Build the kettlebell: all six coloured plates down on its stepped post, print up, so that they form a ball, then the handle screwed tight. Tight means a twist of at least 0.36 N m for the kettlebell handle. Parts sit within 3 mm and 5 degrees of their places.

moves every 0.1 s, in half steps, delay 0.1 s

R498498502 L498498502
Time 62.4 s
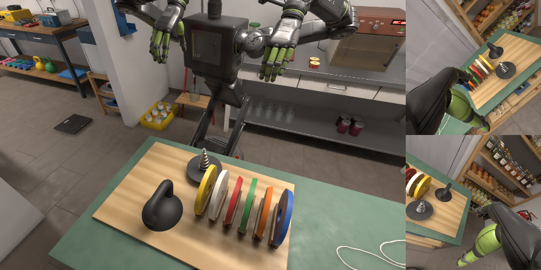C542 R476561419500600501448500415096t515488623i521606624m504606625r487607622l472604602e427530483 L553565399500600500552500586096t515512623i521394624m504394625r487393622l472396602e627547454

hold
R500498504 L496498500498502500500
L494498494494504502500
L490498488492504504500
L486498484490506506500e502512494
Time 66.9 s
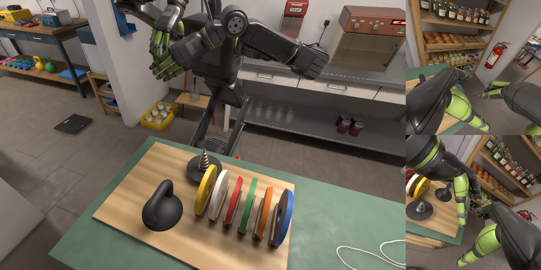C542 R476561419500600501448500415096t515488623i521606624m504606625r487607622l472604602e427530483 L473563402446568550565496576096t515512623i521394624m504394625r487393622l472396602e584561407

L488528504450522472500e474448502
L494524496454520472500e476452504
L498518494458520474500e478454506
L502516492460518474500e480456508
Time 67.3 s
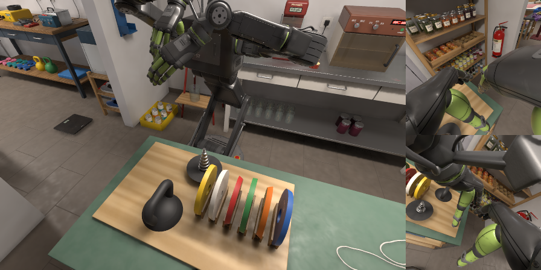C542 R476561419500600501448500415096t515488623i521606624m504606625r487607622l472604602e427530483 L473569400470591529576505564096t515512623i521394624m504394625r487393622l472396602e578551408

L504510488464516476500e484458510
L508506486468512478500e484464510
L508504486472510480500e488468510
L508502488476510482500e490472510
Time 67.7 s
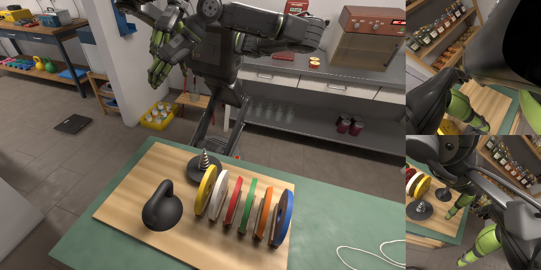C542 R476561419500600501448500415096t515488623i521606624m504606625r487607622l472604602e427530483 L475572396488599508584506555096t515512623i521394624m504394625r487393622l472396602e575542410

L508500490480508486500e492476510
L508498492484506488500e496480508
L506498494486504490500e494484506
L504498496490504494500
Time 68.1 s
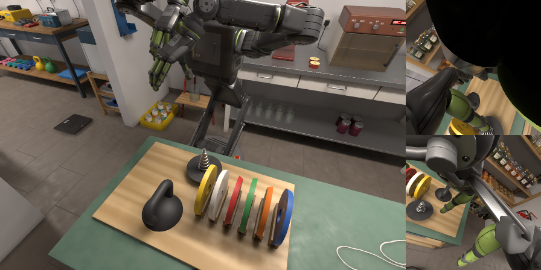C542 R476561419500600501448500415096t515488623i521606624m504606625r487607622l472604602e427530483 L477572393498600496587504550096t515512623i521394624m504394625r487393622l472396602e574538412

L502498500496502496500
hold
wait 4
L498496506
hold
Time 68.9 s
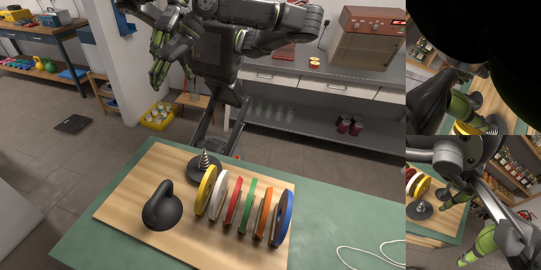C542 R476561419500600501448500415096t515488623i521606624m504606625r487607622l472604602e427530483 L478572392499600494587504549096t515512623i521394624m504394625r487393622l472396602e573537412

hold
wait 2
Ri501500500r500492501l500499501
Ri502500500m501500500r500462496l502480507
Rm502500500r502438470l505448498
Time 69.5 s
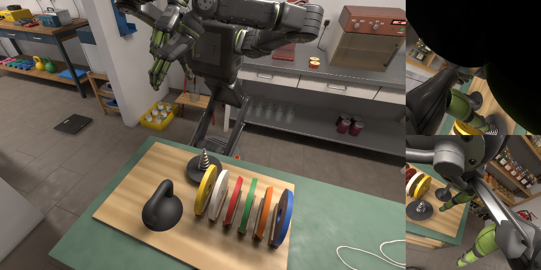C542 R476561419500600501448500415096t515488623i522605624m504606625r487591623l472598605e427530483 L477572393499600494587504549096t515512623i521394624m504394625r487393622l472396602e573537412

Rm502500500r503449450l507439471
Ri501500500r503477453l505462452
Rl502489465
Rr500500492l500501484
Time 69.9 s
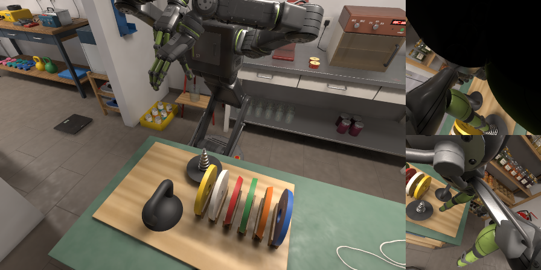C542 R476561419500600501448500415096t515488623i524605624m506606625r490540568l479538565e427530483 L477572393499600494587504549096t515512623i521394624m504394625r487393622l472396602e573537412

hold
Rr500500499
R494498504500500498500l500500499
R488500504500498496500
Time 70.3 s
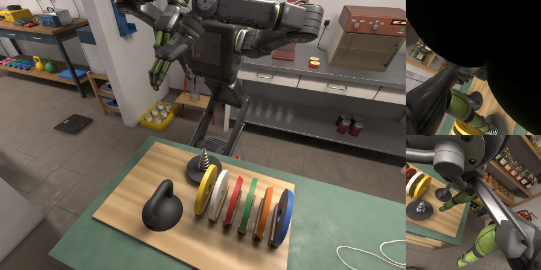C542 R476561419500600501448501415096t515488623i524605624m506606625r490540566l479539560e426530483 L477572393499600494587504549096t515512623i521394624m504394625r487393622l472396602e573537412

R482500506502498492500
R474500508502498488500
R466500510502498484500e462514520
R460500512502496482500e454516526
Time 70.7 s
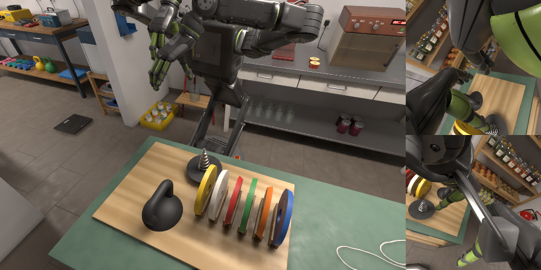C542 R471562420509600502449506414096t515488623i524605624m506606625r490540566l478539560e420533486 L477572393499600494587504549096t515512623i521394624m504394625r487393622l472396602e573537412

R454500516502496480500e448522530
R450502520502496476500e444528536
R444504522500496474500e440534544
R438504526498496474500e438538552
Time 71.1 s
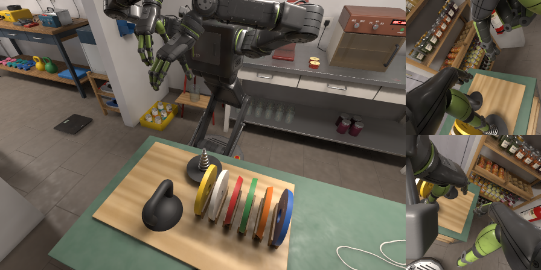C542 R461563424525597504454516413096t515488623i524605624m506606625r490540566l478539560e408539494 L477572393499600494587504549096t515512623i521394624m504394625r487393622l472396602e573537412

R434502530498496472500e438542560
R432504534496496470500e438546568
R430506540494498468500e442550576
R428504544490500470500e448550584
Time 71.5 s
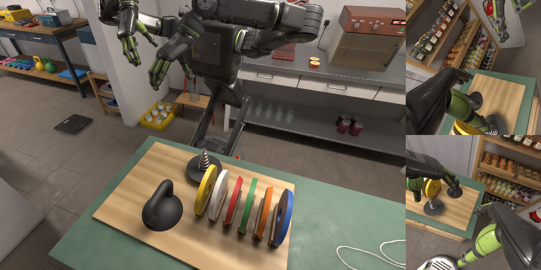C542 R447563430546589502461522411096t515488623i524605624m506606625r490540566l478539560e394548509 L477572393499600494587504549096t515512623i521394624m504394625r487393622l472396602e574537412

R428506548488502470500e456550590
R430504552488504472500e462552598
R430504558486506474500e472550602
R434504560484508476500e482546606
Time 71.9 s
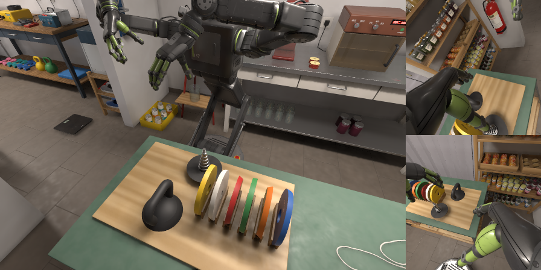C542 R432564441564576492463522410096t515488623i524605624m506606625r490540566l478539560e386559530 L477572393499600494587504549096t515512623i521394624m504394625r487393622l472396602e574537412

R436504564484510478500e492544610
R440502564484510480500e502538608
R444500566482512482500
R450500566482514486500
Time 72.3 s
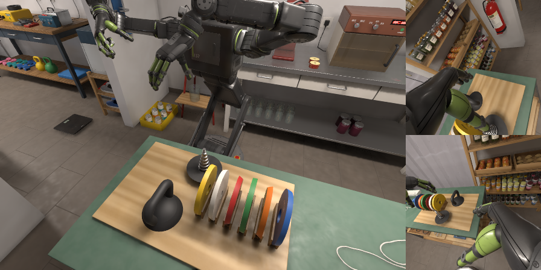C542 R418565454574564477458516411096t515488623i524605624m506606625r490540566l478539560e386568554 L477572393499600494587504549096t515512623i521394624m504394625r487393622l472396602e573537412

R454498566484516488500
R460496562486516490500
R466496560486516492500
R470496556488516496500
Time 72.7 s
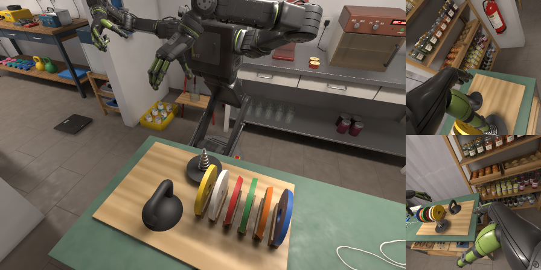C542 R409564467574554460448509415096t515488623i524605624m506606625r490540566l478539560e393571575 L477572393499600494587504549096t515512623i521394624m504394625r487393622l472396602e573537412

R474494552490516498500
R480494548490516498500
R484494544492514498500e544494556
R488492538494512500500e538488544
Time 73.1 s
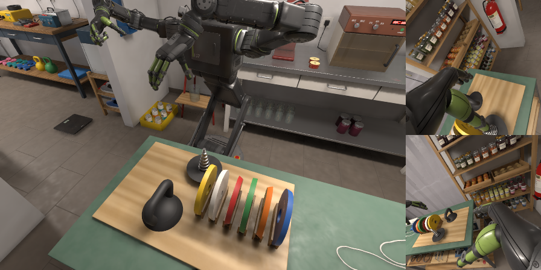C542 R403563477570549448438504421096t515488623i524605624m506606625r490540566l478539560e402571589 L477572393499600494587503549096t515512623i521394624m504394625r487393622l472396602e573537412

R490492530494512502500e534492538
R494494524494510502500e530492530
R496496520496506500500e522494520
R498496514498504500500e514496512
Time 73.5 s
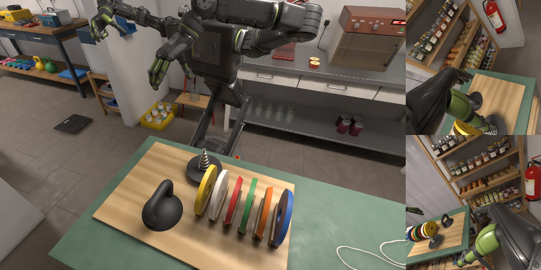C542 R400562483565548441433500426096t515488623i524605624m506606625r490540566l478539560e409569596 L477572393499600494587504549096t515512623i521394624m504394625r487393622l472396602e573537412

R500496506e508498508
hold
hold
hold
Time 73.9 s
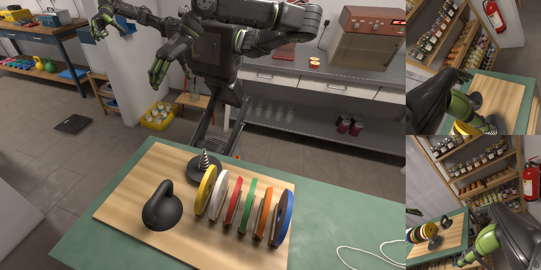C542 R400562483565547440432500427096t515488623i524605624m506606625r490540566l478539560e410569597 L477572393499600494587504549096t515512623i521394624m504394625r487393622l472396602e573537412

hold
hold
hold
R504496500
R506496500
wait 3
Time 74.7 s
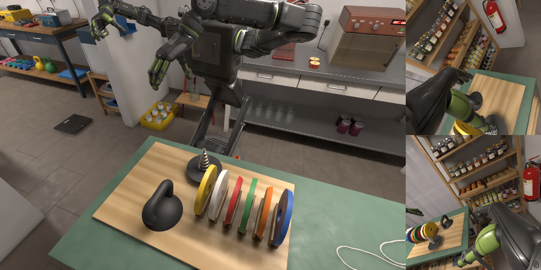C542 R400562483565547440432500427096t515488623i524605624m506606625r490540566l478539560e410569597 L477572393499600494587504549096t515512623i521394624m504394625r487393622l472396602e573537412

B500505500
B499517499
B499532498
B499544497
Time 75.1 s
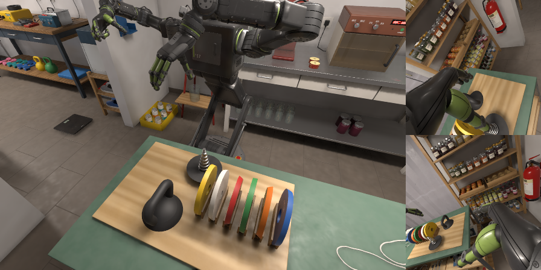C542 R405562481565547440432500427096t515488623i524605624m506606625r490540566l478539560e416569594 L481571391500600494587503549096t515512623i521394624m504394625r487393622l472396602e580538409

B498551496
B498552496
B499546497
B499534498
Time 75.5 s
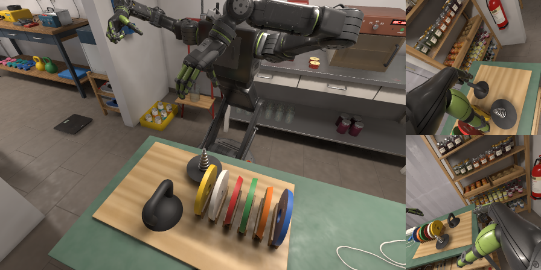C542 R426561470564548440431500427096t515488623i524605624m506606625r490540566l478539560e436569584 L502572379499600494588504548096t515512623i521394624m504394625r487393622l472396602e597537397

B499519498
hold
hold
hold
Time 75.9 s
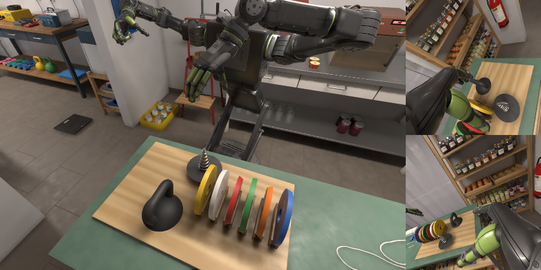C542 R428562469564547439431500428096t515488623i524605624m506606625r490540566l478539560e440569582 L503572377499600494588504547096t515512623i521394624m504394625r487393622l472396602e600537395

hold
hold
hold
hold
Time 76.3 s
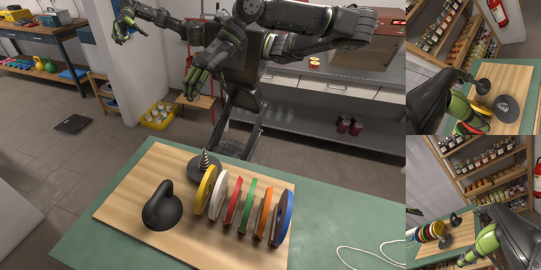C542 R429562469564548439431500428096t515488623i524605624m506606625r490540566l478539560e440569582 L504572377499600494588504547096t515512623i521394624m504394625r487393622l472396602e600537395

hold
hold
hold
R504502500 L504502500
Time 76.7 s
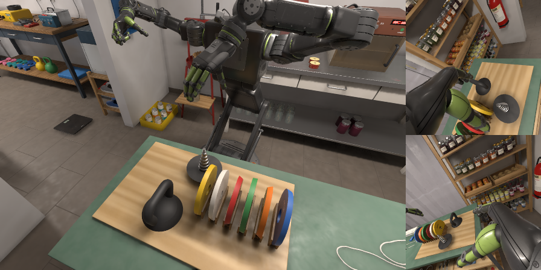C542 R429562469564547439431500428096t515488623i524605624m506606625r490540566l478539560e440569582 L504572377499600494588503547096t515512623i521394624m504394625r487393622l472396602e600537395

R504512500e500514500 L504514500e500516500
R504528500e498532498 L504530500e500532500
R502542500e500542500 L502542500e500542500
R502550500e502542502 L502550500e502546498
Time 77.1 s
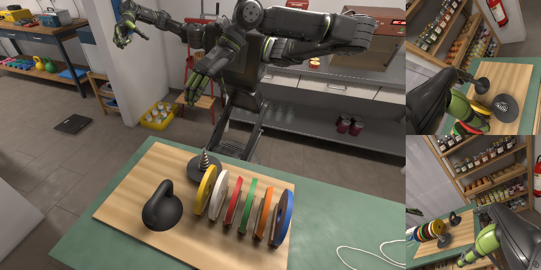C542 R429568469564547439431500428096t515488623i524605624m506606625r490540566l478539560e440574582 L504578377499600494588504547096t515512623i521394624m504394625r487393622l472396602e600543395

R502546500e502542502 L502546500e502544498
R504536500e500538500 L504538500e500540500
R504536498e500538500 L504536500e500540500
R502538500e500540500 L502540500e500540500
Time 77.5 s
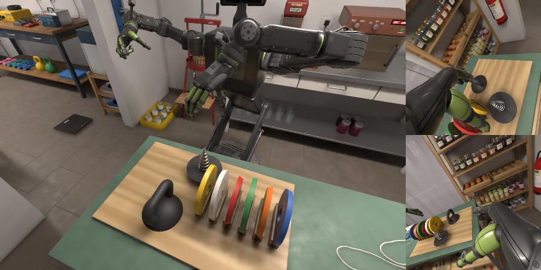C542 R429578469564547439431500428096t515488623i524605624m506606625r490540566l478539560e441583583 L504588377499600494588503547096t515512623i521394624m504394625r487393622l472396602e601553395

R502536500e500540500 L502538498e500538500
R502534500e500538500 L502534500e500538500
R502532498e498538498 L502530500e500536502
R502522498e494538496 L502524500e498532504
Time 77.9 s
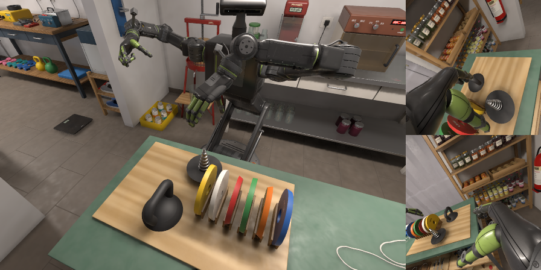C542 R429586469564547439431500428096t515488623i524605624m506606625r490540566l478539560e440591583 L504596377499600494588504547096t515512623i521394624m504394625r487393622l472396602e600561395

R502508500
hold
hold
hold
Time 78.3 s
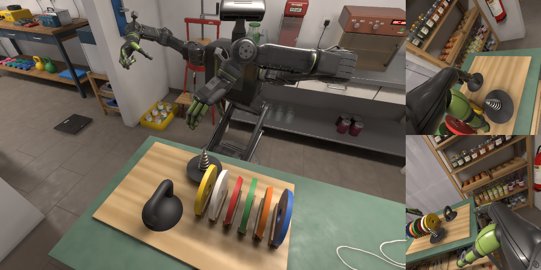C542 R429587469564547439431500428096t515488623i524605624m506606625r490540566l478539560e440594582 L504597378499600494588504547096t515512623i521394624m504394625r487393622l472396602e600563395

hold
L500514488t500494501i500506501m500507500r500507500l500505503
L496528478t500489501i500512501m500512500r500512500l500509505
L492542472500498500500t500487501i500514501m500512500r500512500l501509504
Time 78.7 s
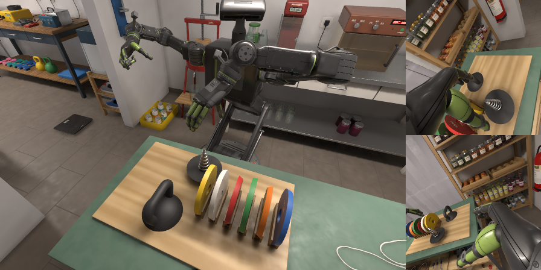C542 R429587469564547439431500428096t515488623i524605624m506606625r490540566l478539560e440594582 L503600375499600494588503547090t515506624i521402626m504401625r488400622l472401605e600564394

L490550470t500488500i500511500m500512500r500512500l501510504
L492556474t500488500i500510500m500512500r500512500l500508503
L496556480t500491500i500504500m500503500r500506500
L498546486t500496500i500503500m500503500r500503500l500505500
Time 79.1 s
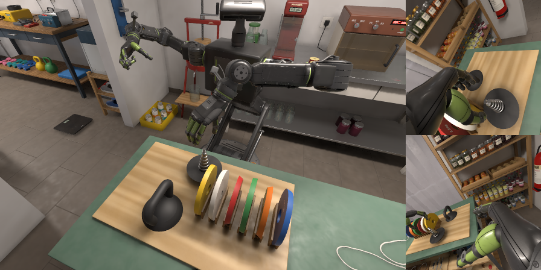C542 R429587469564547439431500428096t515488623i524605624m506606625r490540566l478539560e440594582 L501612370500600494588503548061t515491624i521415626m504414625r488415622l472411609e598570391

L500534494t500490500i500505500m500504500r500502500
L502518498t501478497i500512499m500508499
Lt500496500i500502500m500502500
Lt500509500i500496500m500499500
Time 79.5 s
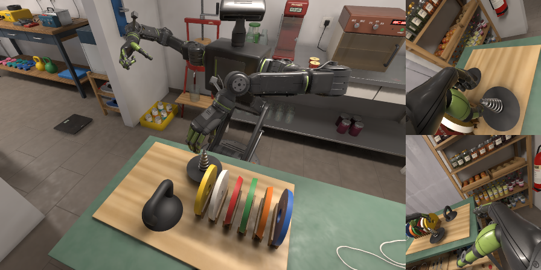C542 R429587469564547439431500428096t515488623i524605624m506606625r490540566l478539560e440594582 L501617369500600494588503548039t516476623i521423625m504419625r488416622l472415609e598572391

Lt499514501
hold
hold
L504500498
L506500496
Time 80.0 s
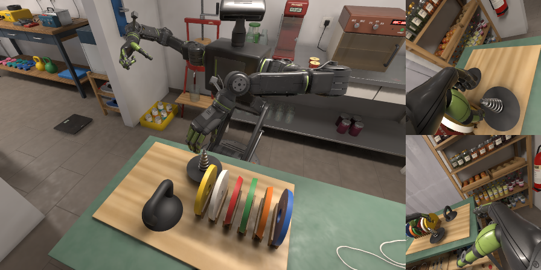C542 R429587469564547439431500428096t515488623i524605624m506606625r490540566l478539560e440594582 L501616369500600494588503548057t515489624i521417625m504417625r488416622l472415609e598572391

L504500496
hold
hold
L502502500
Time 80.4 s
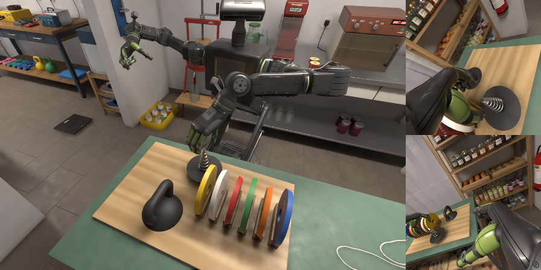C542 R429587469564547439431500428096t515488623i524605624m506606625r490540566l478539560e440594582 L501617368500600494587503548057t515489624i521417625m504417625r488416622l472415609e598572391

L502516500
L504532500e502506498
L504546500e502510496
L504550500
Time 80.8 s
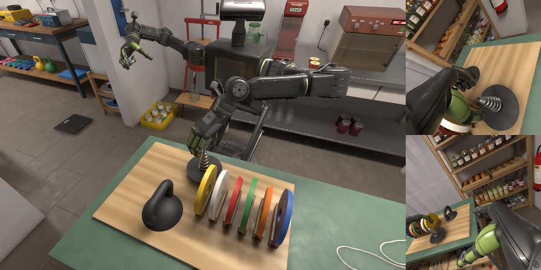C542 R429587469564547439431500428096t515488623i524605624m506606625r490540566l478539560e440594582 L502623368500600493587503548057t515489624i521417625m504417625r488416622l472415609e599573390

L502554500
L502554500
L502544500
L502532500
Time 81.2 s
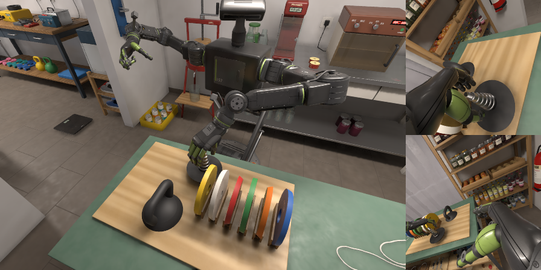C542 R429587469564547439431500428096t515488623i524605624m506606625r490540566l478539560e440594582 L502634368500600493588503548057t515489624i521417625m504417625r488416622l472415609e598578389

L502516500
hold
hold
Lt500494500i500505500m500505500r500505500l500507500
L502500498
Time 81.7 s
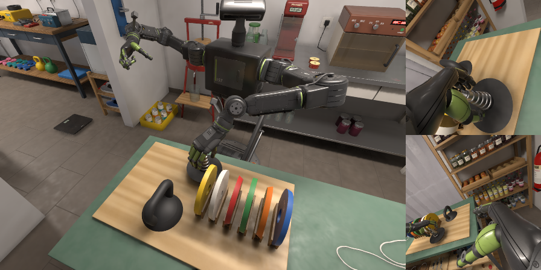C542 R429587469564547439431500428096t515488623i524605624m506606625r490540566l478539560e440594582 L502637368500600493587503548055t515488624i521418625m504419625r488418622l472417609e598579388

Lt500494500i500505500m500505500r500505500l500506500
Lt500496500i500505500m500505500r500505500l500506500
Lt500496500i500505500m500505500r500505500l500506500
Lt500496500i500505500m500505500r500505500l500506500
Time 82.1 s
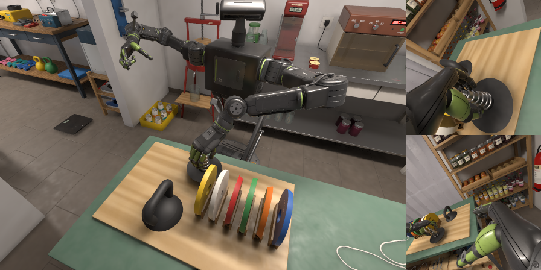C542 R429587469564547439431500428096t515488623i524605624m506606625r490540566l478539560e440594582 L502637368500600493587503548041t515481624i521425625m504426625r488425622l472426609e598579388

Lt500496500i500505500m500505500r500505500l500506500
Lt500496500i500505500m500505500r500505500l500505500
L502498500t500496500i500505500m500505500r500505500l500505500
Lt500496500i500505500m500505500r500505500l500505500
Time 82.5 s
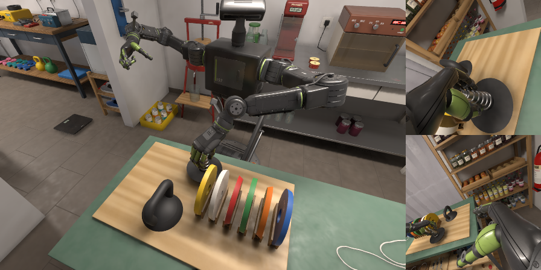C542 R429587469564547439431500428096t515488623i524605624m506606625r490540566l478539560e440594582 L502637368500600493587503548030t515477625i521432625m504432625r488431622l472433609e598579388

Lt500500499i500505500m500505500r500505500l500505500
Lt500501500i500505500m500505500r500505500l500505500
Li500501500m500505500r500505500l500504500
Lm500505500r500505500l501504500
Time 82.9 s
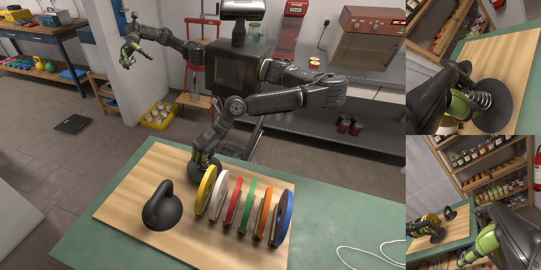C542 R429587469564547439431500428096t515488623i524605624m506606625r490540566l478539560e440594582 L502637368500600493587503548026t515478624i521436626m504438625r488438622l472439609e598579388

Lt500497500i500503500m500500499r500506500
Lt501484496i500509497m500503498r500504500l500501500
Lt502473492i499515495m500506497
Lt502473491i499515494m500507497
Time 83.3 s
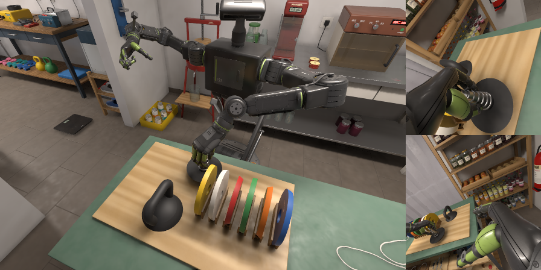C542 R429587469564547439431500428096t515488623i524605624m506606625r490540566l478539560e440594582 L502637368500600493587503548022t515474624i521437625m504438625r488443622l472441609e598579388

L500498500i499516495m501509497r500501500l500501500
L492498502m501509497
L482498504
L466498508502502500500t503469489i499517494m500509496
L452498514502504500500t505464486m500509496
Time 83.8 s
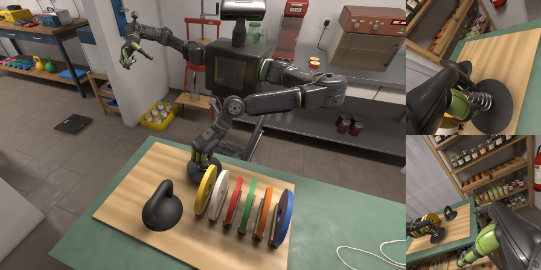C542 R430587469564548439431500428096t515488623i524605624m506606625r490540566l478539560e440594582 L500637368500600494587503549022t512478624i520442625m504441624r488444622l472442609e595579388

L440500516t509457483i500514494
L432502516500506502500t510458484i500513494e442496498
L428510514t512458485i500509496e442498500
L430518512502506502500t514458485i499508497m502514495r501506497l500501500e442504500
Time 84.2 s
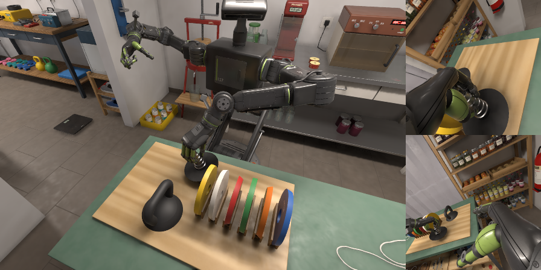C542 R430587469563548439431500428096t515488623i524605624m506606625r490540566l478539560e440594582 L489633371500600493589503546014t503474622i521455619m503436627r487441623l472442609e585576388

L434526512l500503500
L438528514502504504500m502520491r501509496
L434528518502506506500m500519491
L434528516502506506500r502510496
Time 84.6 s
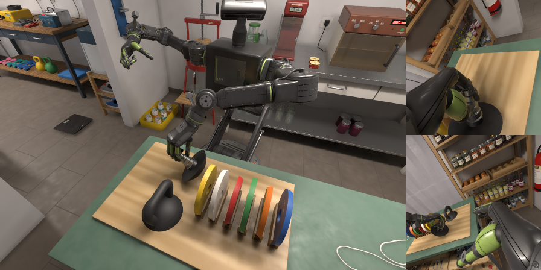C542 R430587469564548439431500428096t515488623i524605624m506606625r490540566l478539560e440594582 L478633373504600492589500545010t493474620i520462617m504436629r486439623l472445609e572576389

L430526518504508510500
L430530516504508508500t524460488i500498501m501517492
L434530514504508510500t524460489i500498501m502517492r501506498
L446530510t516467489i500501501m502518493l500504500
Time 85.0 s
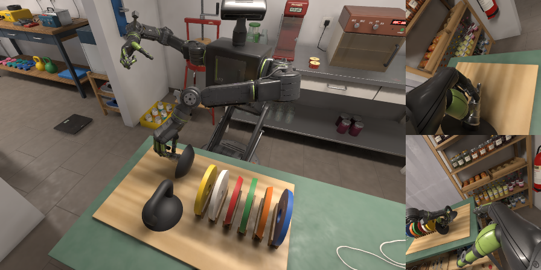C542 R428588469563547439431500428096t515488623i524605624m506606625r490540566l478539560e440594582 L464636377503600494591500542000t510451617i520457619m504445624r488447620l472445609e560579391

L466502506500504508500t507489496l500502500
L486490498t507488495i499505499r500501500l500502500
L494494504t507486494i499506498m501511496l501501500
Lt505508506i501492505m500504500r500502501l500499500
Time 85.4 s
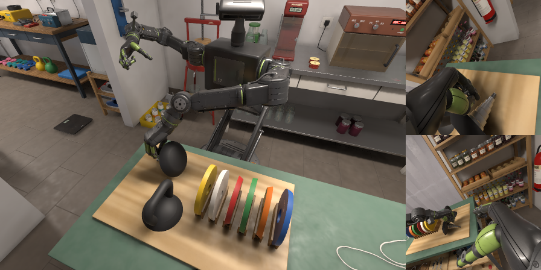C542 R429587469564548439431500428096t515488623i524605624m506606625r490540566l478539560e440594582 L459637377500600494591503540000t510452619i519457621m504446626r488447620l473448609e557580392

Lt505507506l500499500
Lt506505505
Lt506499500i501500500m501506497
Lt506490496i500505498m501508496
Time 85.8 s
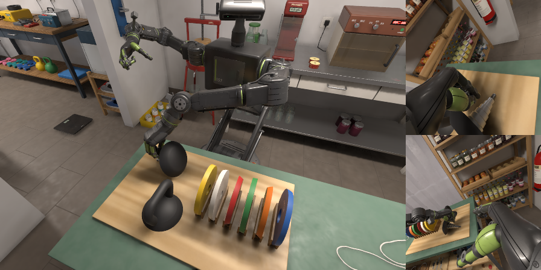C542 R428587469564547439431500428096t515488623i524605624m506606625r490540566l478539560e440594582 L458637378499600494591503540000t510452622i521454624m503446627r488449621l473447609e557580392

Lt505497499i500501500m501507497
Lt504504501i501497501m501505498
Li501496501
Ri499500500r500499505l501500501 Lt503503501m500504498
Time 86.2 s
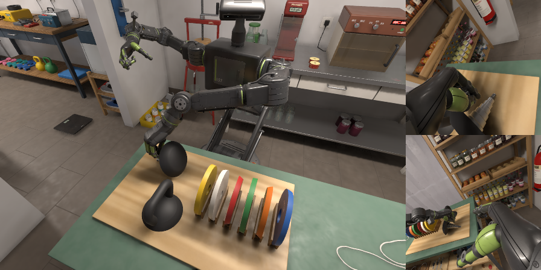C542 R429587469564547439431500428096t515488623i524605624m506606625r490540566l478539560e440594582 L458637378499600494591503540000t511453621i521455624m504446627r488449621l473447609e557580392

Ri498500500m499500500r499501524l502497513
Rm498500500r496528550l499509537 Lt503503501
Ri498500500r496561547l494542545 Li501497502
Rr499559526l492567524
